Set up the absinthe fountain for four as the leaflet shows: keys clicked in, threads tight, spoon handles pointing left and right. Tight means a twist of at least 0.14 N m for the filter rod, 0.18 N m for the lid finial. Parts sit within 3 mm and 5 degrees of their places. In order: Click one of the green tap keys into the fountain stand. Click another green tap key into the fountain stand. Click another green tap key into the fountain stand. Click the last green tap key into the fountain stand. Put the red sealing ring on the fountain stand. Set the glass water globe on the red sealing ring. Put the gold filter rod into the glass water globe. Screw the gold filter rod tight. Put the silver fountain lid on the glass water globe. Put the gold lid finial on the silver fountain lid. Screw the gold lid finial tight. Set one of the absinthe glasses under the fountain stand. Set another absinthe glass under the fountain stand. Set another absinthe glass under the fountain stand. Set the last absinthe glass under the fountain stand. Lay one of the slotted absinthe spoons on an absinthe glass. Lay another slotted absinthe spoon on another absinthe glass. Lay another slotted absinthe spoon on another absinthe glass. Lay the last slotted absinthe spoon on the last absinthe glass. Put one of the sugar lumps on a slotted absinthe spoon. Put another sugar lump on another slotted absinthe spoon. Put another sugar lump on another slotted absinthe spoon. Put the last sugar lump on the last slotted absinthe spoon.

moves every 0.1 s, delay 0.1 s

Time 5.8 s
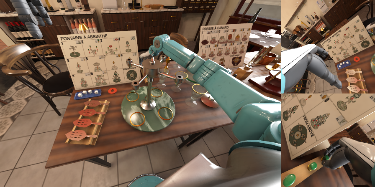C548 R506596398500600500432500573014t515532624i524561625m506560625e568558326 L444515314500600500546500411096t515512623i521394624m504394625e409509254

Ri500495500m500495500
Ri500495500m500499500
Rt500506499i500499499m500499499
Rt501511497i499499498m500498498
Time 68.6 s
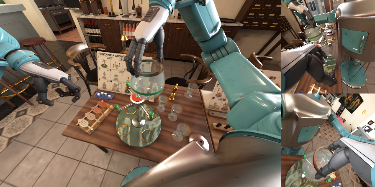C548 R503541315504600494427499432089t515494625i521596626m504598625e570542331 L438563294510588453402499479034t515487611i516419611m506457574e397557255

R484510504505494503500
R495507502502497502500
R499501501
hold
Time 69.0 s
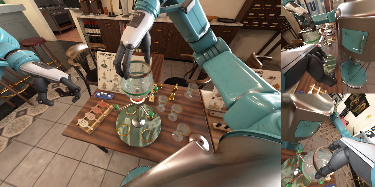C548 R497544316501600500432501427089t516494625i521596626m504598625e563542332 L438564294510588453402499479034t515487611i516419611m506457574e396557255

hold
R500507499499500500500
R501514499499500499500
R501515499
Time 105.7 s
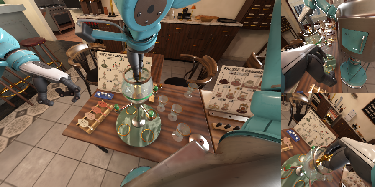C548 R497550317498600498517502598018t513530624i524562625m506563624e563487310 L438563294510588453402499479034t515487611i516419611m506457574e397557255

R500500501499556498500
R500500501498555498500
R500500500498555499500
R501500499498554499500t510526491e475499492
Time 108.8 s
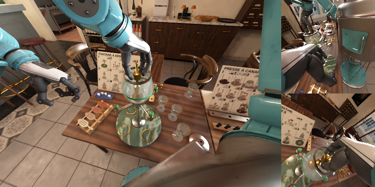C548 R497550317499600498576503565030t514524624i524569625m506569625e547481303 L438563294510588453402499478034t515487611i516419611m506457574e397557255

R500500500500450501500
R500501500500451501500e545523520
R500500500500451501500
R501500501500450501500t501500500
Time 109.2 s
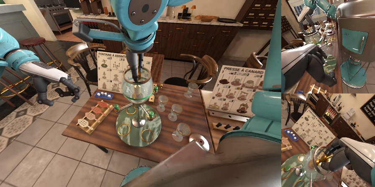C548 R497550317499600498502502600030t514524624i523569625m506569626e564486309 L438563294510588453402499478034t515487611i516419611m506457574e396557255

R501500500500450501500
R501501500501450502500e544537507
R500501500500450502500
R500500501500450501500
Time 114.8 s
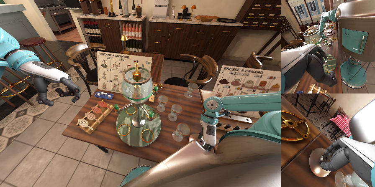C548 R580637286500600500478500402029t515524624i523569625m506567625e626543282 L438563294510588453402499478034t515487611i516419611m506457574e396557255

Rt500499500i500496500m501500500
Ri500496500m500500499
Rt500502500i500501500m500498499
Rt500509499i500499500m499495499
Rt501514497i500497499m500493498
Rt501512497i499495498
R500498500t501512497i499494498m500493497
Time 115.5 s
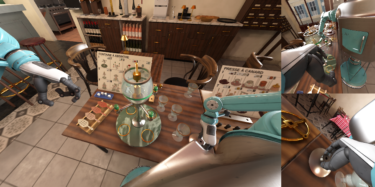C548 R580637286500600500478500402025t515525624i524565625m506565625e626543282 L438563294510588453402499478034t515487611i516419611m506457574e396557255

R500489501500501500500
R500478504500502500500t500513497m499492498
R499469515497505499500
R498463529495509498500t500514497
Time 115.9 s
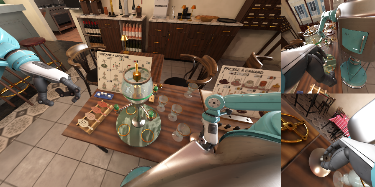C548 R580633287500600500477500403024t516525624i524565625m507564625e627542279 L438563294510588453402499478034t515487611i516419611m506457574e396557255

R498463540493511498500t501516496i499493498m500491496
R496466544492512498500
R494468545492513498500
R492468545493513498500
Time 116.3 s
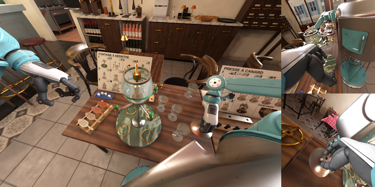C548 R579617302502600490462492408024t516526624i524565625m506564626e626542283 L438563294510588453402499479034t515487611i516419611m506457574e396557255

R489467543494513498500
R487466541494514498500
R484463537495514498500
R481461533496514498500
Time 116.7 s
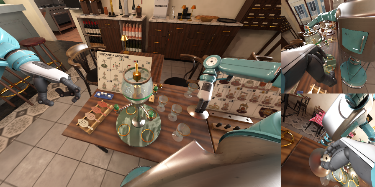C548 R575602320502598480444484419024t516526624i524565625m506564625e620542295 L438563294510588453402499479034t515487611i516419611m506457574e396557255

R478459528497514498500
R476458523498515498500
R473457518499515497500
R471456514500514497500
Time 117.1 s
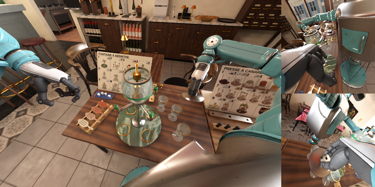C548 R565585332500597475428482433024t516526624i524564625m506564625e615541303 L438563294510588453402499479034t515487611i516419611m506457574e396557255

R469456510501514497500
R468457506501514498500e492488509 Le500500501
R466457503501514498500
R465457500502514497500
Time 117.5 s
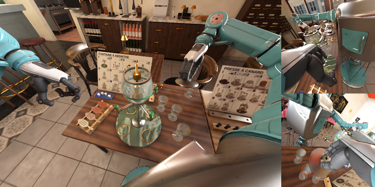C548 R554569336499597475416486447024t516526624i524564625m506564625e611537307 L438563294510588453402499479034t515487611i516419611m506457574e396557255

R464459497502514497500
R463461494502514498500
R461463491503515498500
R460464488504515498500e487479507
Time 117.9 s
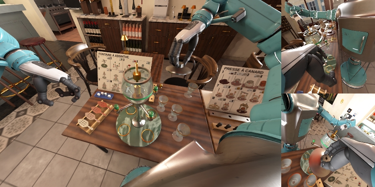C548 R539551336499598478407491465024t516526624i524564625m506564625e606531311 L438563294510588453402499479034t515487611i516419611m506457574e396557255

R459467485505515498500
R458470482505516498500
R456474479506516498500
R456478477507516498500
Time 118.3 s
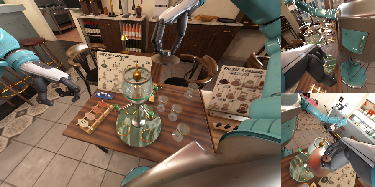C548 R522536331498599485401496486024t516526624i524564625m506564625e600522315 L438563294510588453402499479034t515487611i516419611m506457574e396557255

R457484475507517499500e479471502
R460491476507517499500
R471500482506513499500
R483507488503509499500
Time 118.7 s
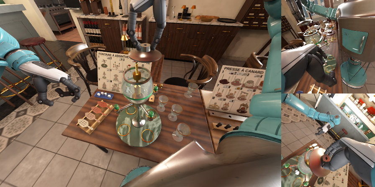C548 R501528320500600497401500514024t516526624i524565625m506564625e590510316 L438563294510588453402499479034t515487611i516419611m506457574e396557255

R494506495501505500500
hold
R500500500t500516496i499494499m500490496
hold
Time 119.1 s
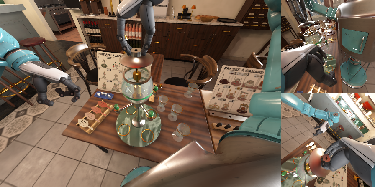C548 R497530317500600500402500522024t516526624i524565625m506564625e588507316 L438563294510588453402499479034t515487611i516419611m506457574e396557255

hold
hold
R501505500501500500500
R501512499502500501500
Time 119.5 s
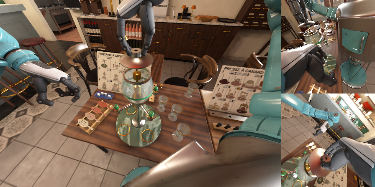C548 R497530317500600500402500522024t516525624i524564625m507564625e588507316 L438563294510588453402499479034t515487611i516419611m506457574e396557255

R501516499
R501517500
R500517500
R500517500
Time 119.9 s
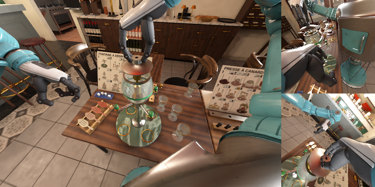C548 R497536317499600502402499522024t516525624i524564625m507564625e590510317 L438563294510588453402499478034t515487611i516419611m506457574e396557255

R500514500
R500510500e503501499
R500506500
hold
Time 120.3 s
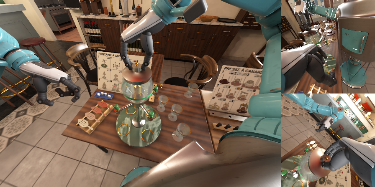C548 R497542317499600502402499522024t516525624i524564625m507564625e591513317 L438563294510588453402499479034t515487611i516419611m506457574e396557255

hold
R500501500500501500500t500512497i500496499m499493497
R500501500500502500500t500504499i500499500m500497499
Rt500499500i500501500m500501500
Rt500499500i500502500m500501500
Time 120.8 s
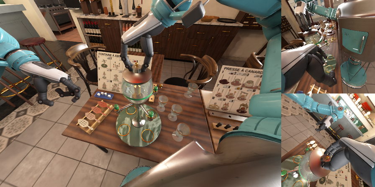C548 R497543317499600502403499523024t515525624i524565625m507564625e591513317 L438563294510588453402499478034t515487611i516419611m506457574e396557255

Rt500498500i500502500m500502500
R500499500t500498500i500503500m500502500
R500490500500499500500t500496500i500505500m500506500
R500481502t500498500i500503500m500504500
R502485516500503499500t500495500i500506500m500507500
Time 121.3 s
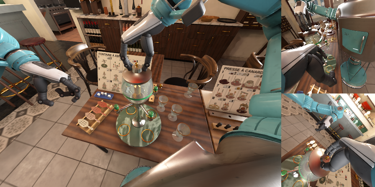C548 R497541317499600502403499523032t515522624i524569625m507568626e591512317 L438563294510588453402499478034t515487611i516419611m506457574e396557255

R505495531499508498500t500497500i500505500
R508509541499511497500t500498500
R510519545500512498500
R512527544500513498500e506511501
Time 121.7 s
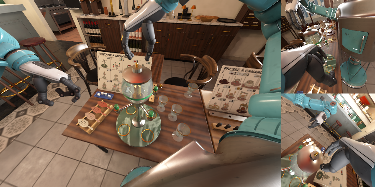C548 R499539328502600501405501532042t515518624i524575626m507575626e590512318 L438563294510588453402499478034t515487611i516419611m506457574e396557255

R514530542500513498500
R516533538500514499500
R517536535501514500500
R519538531502514500500
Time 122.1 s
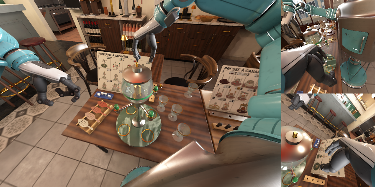C548 R505551346504600499413504550042t515518624i524575626m507575626e593518318 L438563294510588453402499478034t515487611i516419611m506457574e397557255

R521539528502514501500
R522540526501513501500
R522541524501513501500e512515495
R522541524502512501500e510512495
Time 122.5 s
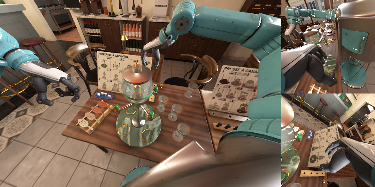C548 R513568358503600500425503566042t515518624i524575626m507575626e598526317 L438563294510588453402499478034t515487611i516419611m506457574e396557255

R523541524502511501500
R524542524501510501500
R523541525501509501500
R523539527501507501500
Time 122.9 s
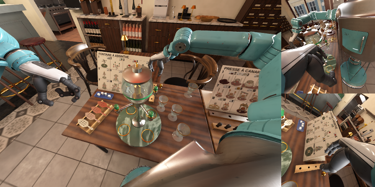C548 R523586369502600501437501578042t515518624i524575626m507575626e602532316 L438563294510588453402499478034t515487611i516419611m506457574e396557255

R523538528501505500500
R522538530501504500500
R521538531500503501500
R520538531500502501500e487509510
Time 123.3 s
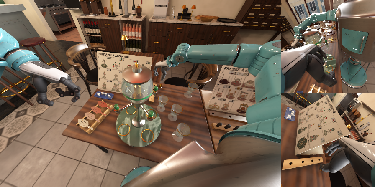C548 R531601379501600501444500583042t515518624i524575626m507575626e601537317 L438563294510588453402499478034t515487611i516419611m506457574e396557255

R520538530e484511512
R517539529500501500500e480514513
R514540526
R509533517500501501500
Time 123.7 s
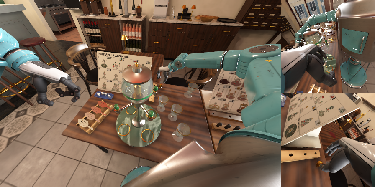C548 R541619394501600500446500584042t515518624i524575626m507575626e594542321 L438563294510588453402499478034t515487611i516419611m506457574e396557255

R505525509
R502513503
R500504501
hold
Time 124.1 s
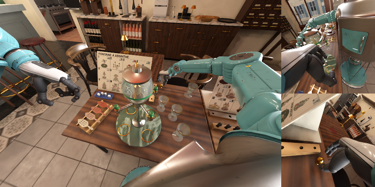C548 R543631399500600500447500585042t515518624i524575626m507575626e589549324 L438563294510588453402499479034t515487611i516419611m506457574e396557255

hold
R498509499
R497517499500500499500t500504500i500497500m500496500
R498521499t500506500i500495500m500494500
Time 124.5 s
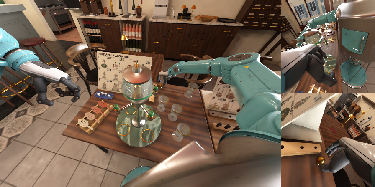C548 R543632399500600500447500585042t515518624i524575626m507575626e588550324 L438563294510588453402499479034t515487611i516419611m506457574e396557255

R500519500t500506500i500495500m500494500
R501512500t500505500i500494500m500494500
R500504500t500504500i500494500m500494500
Rt500504500i500494500m500494500
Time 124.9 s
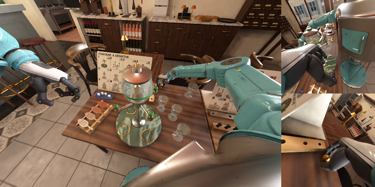C548 R543639398501600500447500585028t515525624i524568626m507567626e586554324 L438563294510588453402499478034t515487611i516419611m506457574e396557255

Rt500499500i500494500m500494500
Ri500494500m500497500
Rt500504499i499498499m499498499
Rt501511498i499498499m499497498
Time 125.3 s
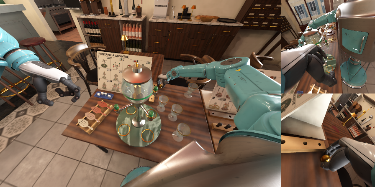C548 R543639398501600500447500585024t515524625i524562626m507562626e585554325 L438563294510588453402499479034t515487611i516419611m506457574e396557255

Rt501515497i499497499m499496498
Rt501511498i500497499
Ri499495498
Rt500510498m500495498
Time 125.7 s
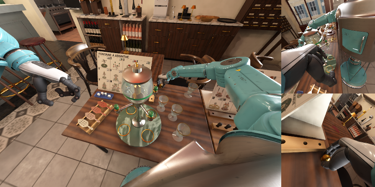C548 R543639398501600500447500585021t516527624i524564626m506563626e585554325 L438563294510588453402499478034t515487611i516419611m506457574e396557255

hold
R500498500
R500489500
R499478499500498500500
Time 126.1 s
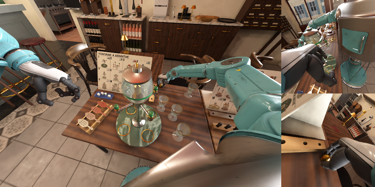C548 R543639398501600500447500585021t516527625i524563625m506562625e586554324 L438563294510588453402499478034t515487611i516419611m506457574e396557255

R496465493500495500500e515478495
R492456486501491500500t500511497e520474492
R488453479501488499500t500513497i499494499m500494498
R485455473502486499500t500514496
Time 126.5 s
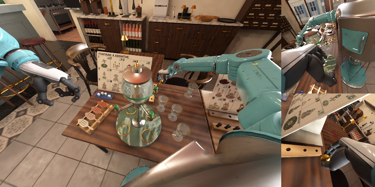C548 R540623395501600502439499579021t515527625i524563625m506562625e592546323 L438563294510588453402499479034t515487611i516419611m506457574e396557255

R482458470502485499500
R481459469501485499500m500493497
R481459469501484500500
R481459468500483500500
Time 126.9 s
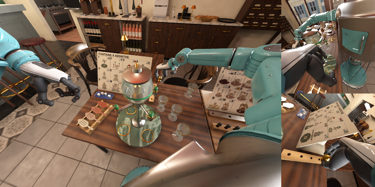C548 R533605382502600505424498564020t515528624i524564626m506563626e600540317 L438563294510588453402499478034t515487611i516419611m506457574e396557255

R481459469499483501500
R481458470499484501500e504489496
R482457471498484501500e502486498
R482456472497484501500
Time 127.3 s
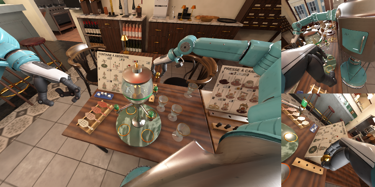C548 R525588369500600505411497545020t515528624i524564626m506563625e604536314 L438564294510588453402499479034t515487611i516419611m506457574e396557255

R482457473496485501500
R482456474496485501500
R482456473496485500500
R482456472496485500500
